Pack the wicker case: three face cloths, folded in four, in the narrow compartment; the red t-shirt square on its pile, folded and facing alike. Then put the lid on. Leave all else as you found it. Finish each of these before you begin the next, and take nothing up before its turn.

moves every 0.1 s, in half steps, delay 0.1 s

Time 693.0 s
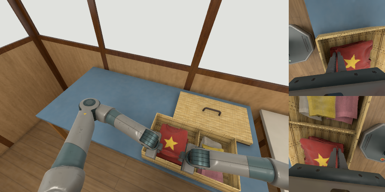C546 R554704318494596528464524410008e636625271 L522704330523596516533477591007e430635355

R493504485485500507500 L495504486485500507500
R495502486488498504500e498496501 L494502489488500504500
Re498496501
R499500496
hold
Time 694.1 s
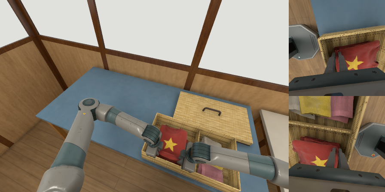C546 R553705316490598517464512408013e636624271 L521705328519598506535488593013e429635355

R500500503494500502500 L501500502494502502500
R501500502 L500500500496500501500
L500500500497500502500
R500498500498500501500
R500494500 L499494498
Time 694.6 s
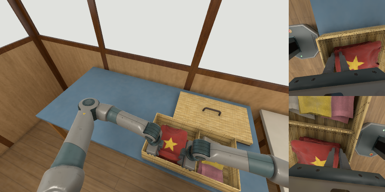C546 R553705317489598514464509407019e636624271 L521705329517598502535492593019e430635355

R500488500498500501500 L499488498
R499478498498500501500 L499478498
R499470498 L499472498497500500500
R499462498496500501500 L500462500
R499458498 L500458500496500501500
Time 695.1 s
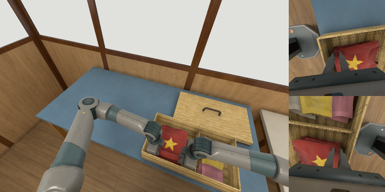C546 R553702317488598513463508407019e636623271 L521702329517599501535493593019e430633355

R499456498 L502454499
R500454497498500501503 L499454498497500502500
R507450500 L494450502497500502500
R517446502499500498500 L486446508497500502500
R533440507499500496500e509456485 L473440518496500505500
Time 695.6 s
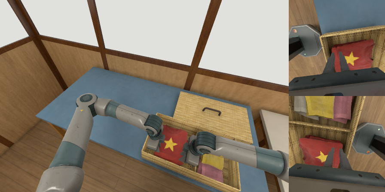C546 R554692317487599511463506407022e636617270 L521692329516599499535495593019e430628356

R547434512500500493504e511452481 L462436529498500507500
R558432513500500493500e515450473 L452432537499500508500
R564432514500500490500 L449432539499500508500
R565436516500500490500 L449436539499500508500
R561442514500500490504 L454442535
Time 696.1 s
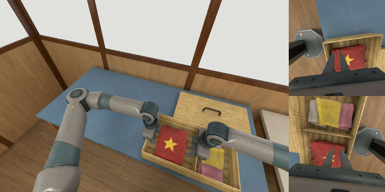C546 R566677320493599511464508407026e640606264 L511677337511599497536499593019e421617355

R550456512 L461454528499500506500
R535468509 L472468519
R521482504500500497500 L483480511
hold
R502496499
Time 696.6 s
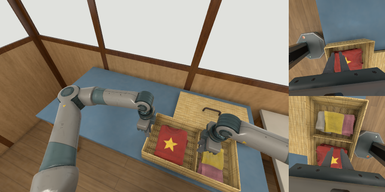C546 R573671322496599511464509407030e642602261 L506671341509600497536500593019e417613354

hold
hold
B503500500
B512501501
B525501501
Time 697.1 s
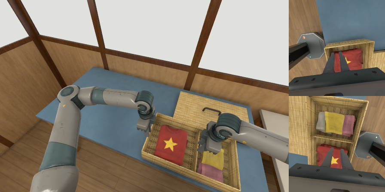C546 R574670323497599511464509407030e642602263 L506670342508600497535500594019e417613356

B536501502
B543501502
B544501503
B541501502
B532500502
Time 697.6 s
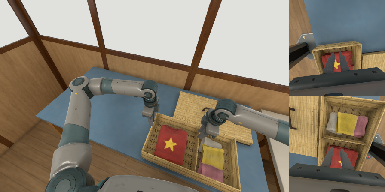C546 R580672343496599510465508407030e647602280 L512672362508600497535500594019e422613371

B520500501
hold
hold
hold
hold
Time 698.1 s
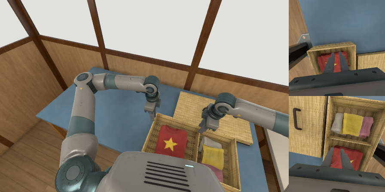C546 R582671349496599511465509407030e651602289 L514671367508600497535500594019e425613379

hold
hold
hold
hold
hold
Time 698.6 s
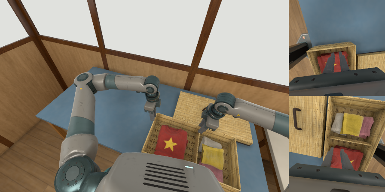C546 R582671349496599511465509407030e651602289 L514671368508600497535500594019e425613379

hold
hold
R506500505500500500503 L494498499
R515500513500500500504 L487498500499500498500
R529500528500500497500 L474498500
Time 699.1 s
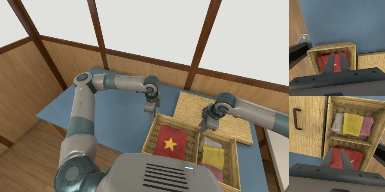C546 R583671350496599511465509407034e651602289 L513671368509600497535500594019e424613379

R541500544 L463498501499500496500
R556502560 L451498502498500494500
R568504572499502496504 L442500504497500492500
R581506582 L435500504495500491500
R585508588501502494500 L431498505495500491500
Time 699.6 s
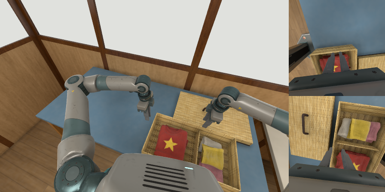C546 R593672361498599510465509407038e650604289 L505671368512599495535500594019e414614376

R590508595501502494500 L428498505497500490500
R592508596501502494504 L427498503497500490500
R592508596501502494500 L430498504497500490500
R588510594501502494500 L434498503495500491500
R580510587502500493500 L440498501495500491500
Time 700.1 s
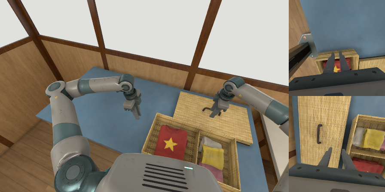C546 R614674383501600509464509407042e645607298 L488671370521598493535500594019e391618365

R571512579502500493503 L447500500495500491500
R560512568 L454502500495500491500
R547514555 L460506498495500491500
R534518544 L463512498495500491500
R525524536 L464516500497500490500
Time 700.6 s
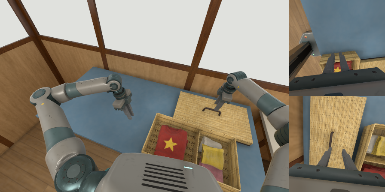C546 R626678398503600509464510407045e637610307 L479672370527596489535501594019e379619355

R520532530 L466522498497500490500
R518540527500500500500 L468526497496500488500
R517546525 L470530498496500488500
R515548523 L470530498494500489500
R512546519 L476528498495500491500
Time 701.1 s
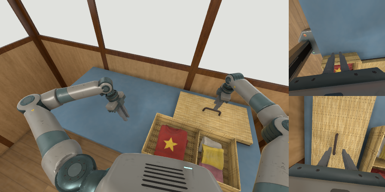C546 R630685404503600509464509407045e632614312 L472677370535593487535501594019e371621348

R511544514500500500500 L480522497497500492500
R507532510 L485518497498500494500
R505524506 L490512497
R502512503
hold
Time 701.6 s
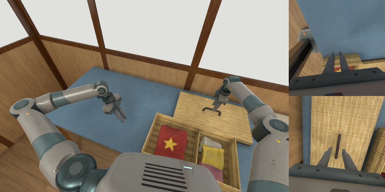C546 R631693407503600508464509407045e627620316 L468682370539591484535501594019e366623342

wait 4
R502498496 L502498496
R504498495
hold
L502498496
hold
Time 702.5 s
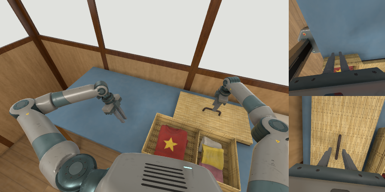C546 R632694407503600508464509407045e627620316 L468682370539591484535501594019e366623342

hold
R500502497
R500508497497500500500
R499518496496500501500
R499526496494500502500
R499532496
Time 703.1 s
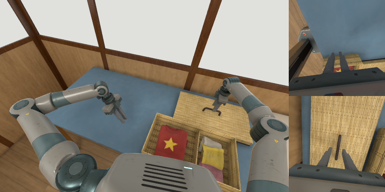C546 R632695407503600507464507407045e625621317 L468682370539591484535501594019e366623342

R501534494494500502500
R501534494494502502500
R499532496
R499526496497500502500
R499518496498500501500
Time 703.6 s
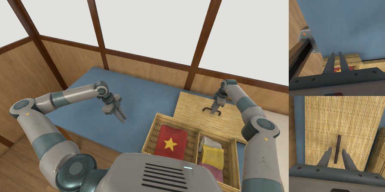C546 R632703407501600503463503407045e620626321 L468682370539591484535501594019e366623342

R499508496498500501500
hold
hold
hold
R502498496500500500491
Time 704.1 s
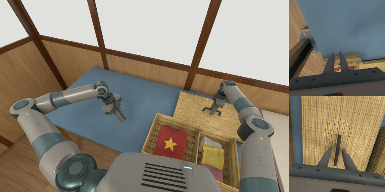C546 R632705407501600502463502407045e618627321 L468682370539591484535501594019e366623342

hold
hold
hold
R499498496500500500490
hold
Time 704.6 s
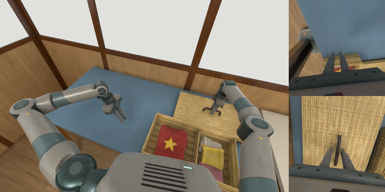C546 R632705407501600501463501407026e618627322 L468682370539591484535501594019e366623342

R499498496500500500490
hold
R499498496502500499484
hold
hold
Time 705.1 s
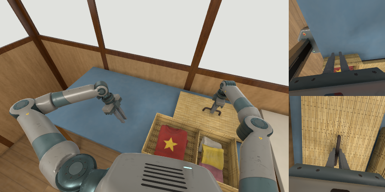C546 R632705407501600501463502407014e618627322 L468682370539591484535501594019e366623342

hold
hold
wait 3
R501492494 Le504512505
R501484494
R501468494
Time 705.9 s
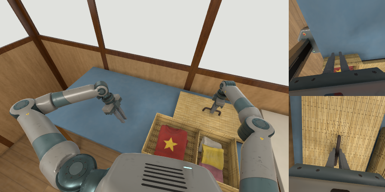C546 R632705407501600502463502407014e619627321 L468683370539591484535501594019e366624342

R499452496
R498438494
R498430494
R500422493
R500420493
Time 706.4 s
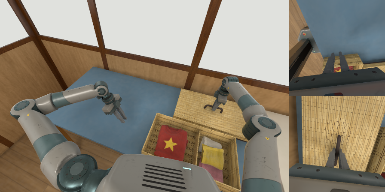C546 R632693406501600502463502407014e621621320 L468682370539591484535501594019e366624342

R498420491
R498422491
R500428490
R497434490
R492440486
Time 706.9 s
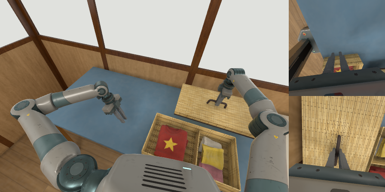C546 R631680405501600502463502407014e623614319 L468682370539591484535501594019e366624342

R484446479
R477450470
R468452462
R462460454
R458468452
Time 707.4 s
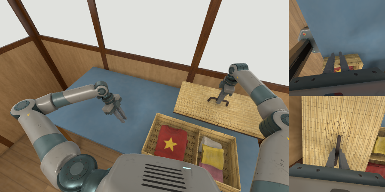C546 R626669400502600502463502407014e630607313 L468682370539591484535501594019e366624342

R455480449
R454488447
R450494442
R447496437
R442496431
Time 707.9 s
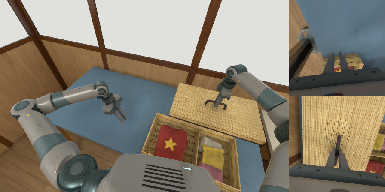C546 R616667389502600502463503407014e638605305 L468682370539591484535501594019e366624342

R440496428
R437494425
R436496423
R435496422
R433496423e514494482
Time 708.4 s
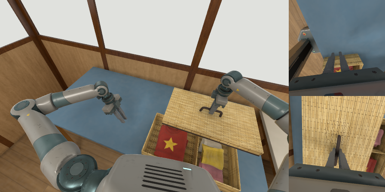C546 R603667374502600502463503407014e644605298 L468682370539591484535501594019e366624342

R433494423e511490484
R434494424e509490485
R437496425e507494490
R440496428e504498495
R444496434e504494495
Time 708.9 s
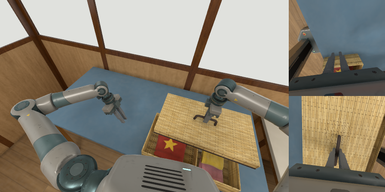C546 R589667358502600502463503407014e646603295 L468682370539591484535501594019e366624342

R448496439
R456496446498498501500
R459496450
R466498456
R468502459
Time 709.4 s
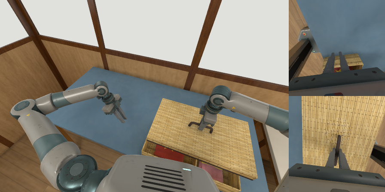C546 R579667347501600502463502407014e646602295 L468682370539591484535501594019e366624342

R472508461
R472514464
R474518467
R476520468
R480520470
